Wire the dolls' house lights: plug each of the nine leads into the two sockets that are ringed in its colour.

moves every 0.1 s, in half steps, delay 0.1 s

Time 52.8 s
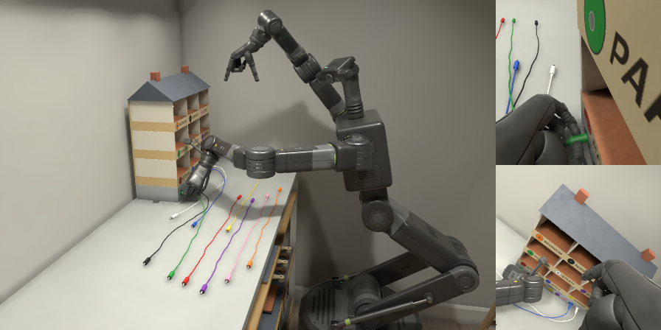C517 R495536646500600500402500520072t515488623i515606624m506544574r490540566l479539560e563530691 L440643624452585521513483598001t515464605i518441609m507454563r490457556l478458551e512595576

L527460493500504500500t500503500i500498500
L545446489496520502500t501506501i499493499m500501504r500502504l501502502e511470449
L559444486494538503500m500501506l500501503
L568452486491550504500t501504501i499497499m500500506r500502507l501502505
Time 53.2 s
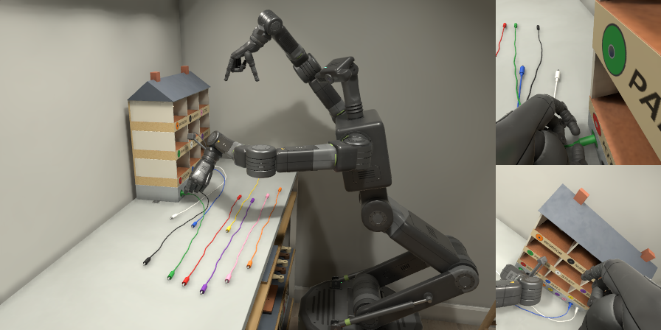C517 R495535646500600500402500520072t515488623i515606624m506544574r490540566l479539560e564530690 L447634622454585526525485596010t516470606i517435609m507455566r490458559l478459553e514590566

L571458485491556504500t501502500m500500506r500500504l500501504
L572468486490558506500m500501505r500500504
L580476486489558507500t501500500m500501504l500500502e547486414
L584486486488556509500r500500502
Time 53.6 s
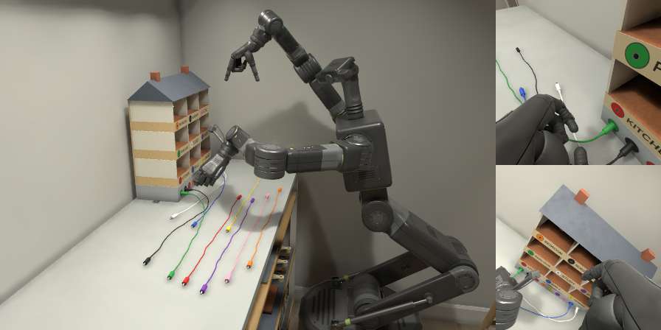C517 R495535645500600500402500520072t515488623i515606624m506544574r490540566l479539560e564530690 L462628619462585536561493579011t517471606i517434608m507456573r490459564l478460557e522588549

L581494487491552508500l501500502
L556500491493534505500r500501501
Lr500501501
L503498502500504500500
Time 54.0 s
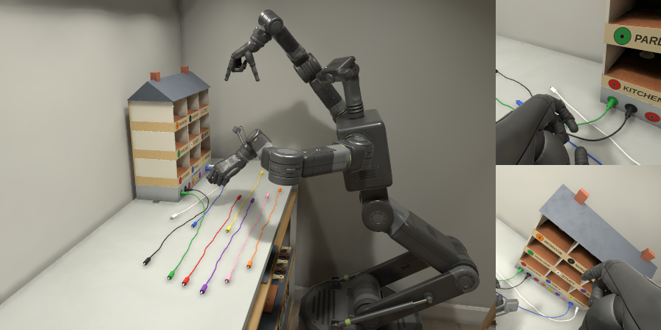C517 R496535645500600500402500520072t515488623i515606624m506544574r490540566l479539560e564530691 L474627617468586540578500563011t517471606i517434608m507456574r490459565l479461559e529588538

hold
L502498501500500500500
R507490500e491504495 L503488502e497514501
R512474500501500503500e482504492 L503472502499500502500e501538505
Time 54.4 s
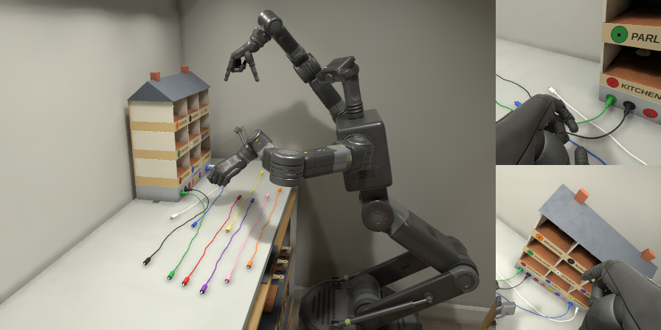C517 R495535646500600500402500520072t515488623i515606624m506544574r490540566l479539560e563530691 L474627617468586540579500562011t517471606i517434608m507456574r490460566l479460559e530589538

R512456500e478498483 L503454502501500503500e506552510
R508446502e482490471 L503446502e511552518
R503448502e488484465 L503446502e513548526
R498460503e489486471 L502460501e516548532
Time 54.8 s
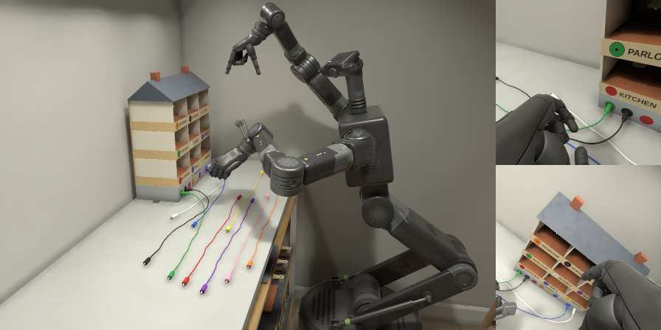C517 R497526645499600500402499520072t515488623i515606624m506544574r490540566l479539560e560528686 L474618618467585541579501562011t517471606i517434608m507456574r490460566l479460559e531598541

R494478503e484496479 L499478502498500499500e518554536
R493496505499500497500e483508486 L499496502e513558533
L499504502e507540520
L501502503500498500500e502518508
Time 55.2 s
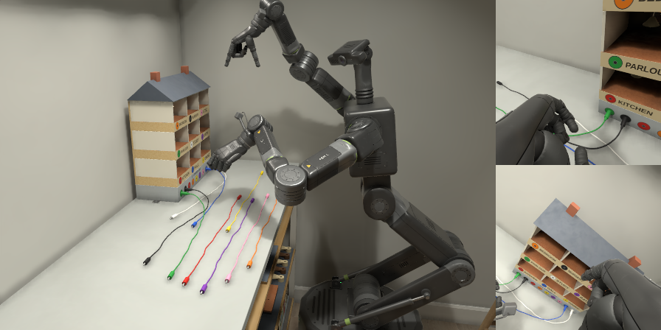C517 R495523646501600500402501520072t515488623i515606624m506544574r490540566l479539560e557529684 L474615617468586540579500562011t517471606i517434608m507456574r490460566l479460559e534608547

L502494501e500502500
hold
L504496500500502500500
L513504498500518500500
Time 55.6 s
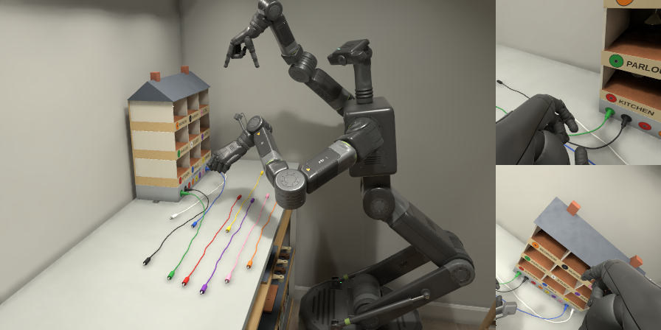C517 R495523645500600500402500520072t515488623i515606624m506544574r490540566l479539560e557528684 L474615617468586540578500562011t517471606i517434608m507456574r490460566l479460559e534608547

L524516495502540501500
L536522490502552501500
L538522490502556501500
L537520491502558501500
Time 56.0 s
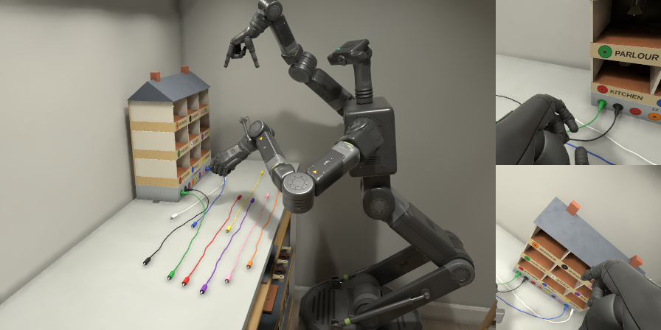C517 R495523645500600500402500520072t515488623i515606624m506544574r490540566l479539560e558528683 L479619616480586548592500539011t517471606i517434608m507456574r490460566l479460559e543608535

L536522493503558499500
L536522493503556499500
L535524492502556501500
L531536495502548501500
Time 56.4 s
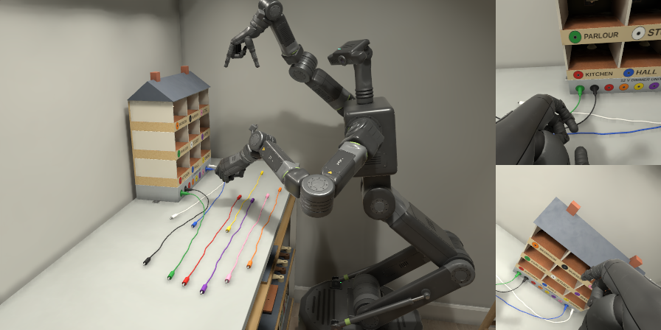C517 R495523646500600500402500520072t515488623i515606624m506544574r490540566l479539560e557528684 L487624615502585553600500496011t517471606i517434608m507456574r490460566l479460559e554604525

L525550501502538501500
L518562508500522500500
L510562510500510500500e510512499
L507542508
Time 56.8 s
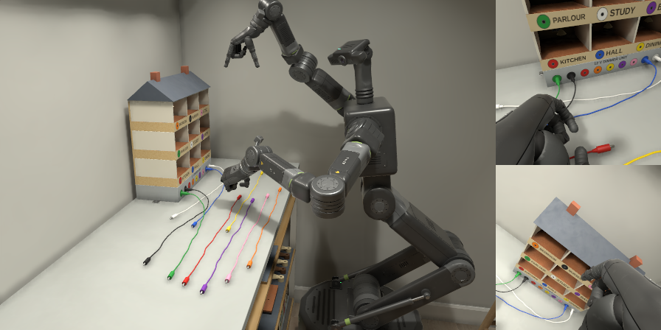C517 R495523645500600500402500520072t515488623i515606624m506544574r490540566l479539560e557528684 L491634615511585552598500478011t517471606i517434608m507456574r490460566l479460559e557606523

L502516504
hold
hold
L504510525500506500500
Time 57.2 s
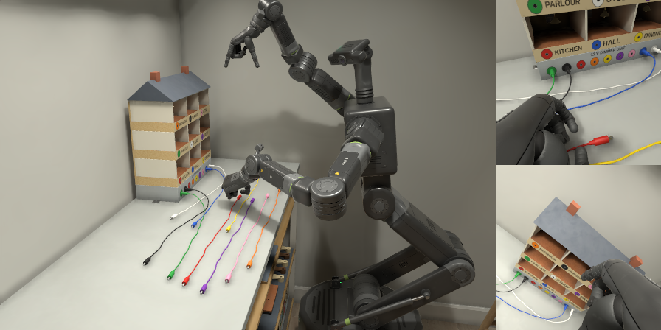C517 R495523646500600500402500520072t515488623i515606624m506544574r490540566l479539560e557528684 L491638615512585552598500478011t517471606i517434608m507456574r490460566l479460559e558606523

L505524547499512502500
L505534551499514502500
L504534537499510502500
L505530519
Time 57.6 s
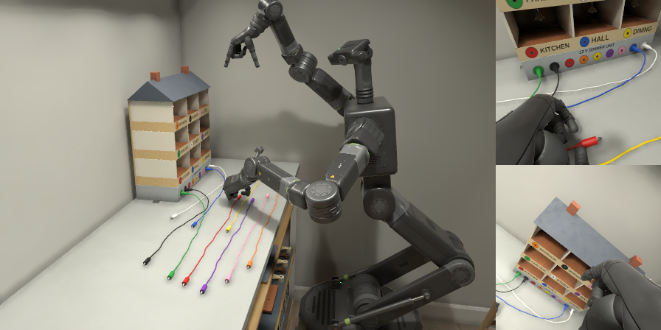C517 R495523646500600500402500520072t515488623i515606624m506544574r490540566l479539560e557528684 L491644623515585551596500471011t517471606i517434608m507456574r490460566l479460559e554612528

L505526507
L502514501
hold
hold
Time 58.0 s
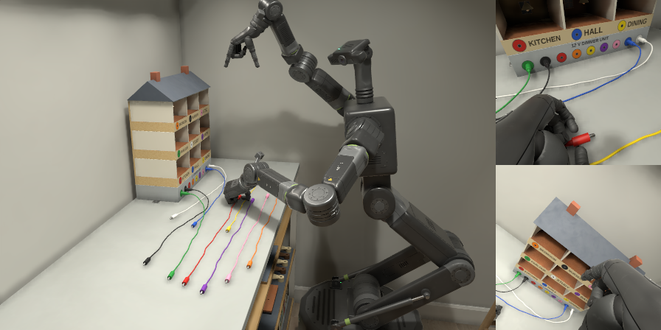C517 R496523645500600500402500520072t515488623i515606624m506544574r490540566l479539560e557528684 L492648624515585551595501470011t518471606i517435608m507456574r490460566l479460559e554613529

hold
Lt500495500i501505500
hold
Li501505500
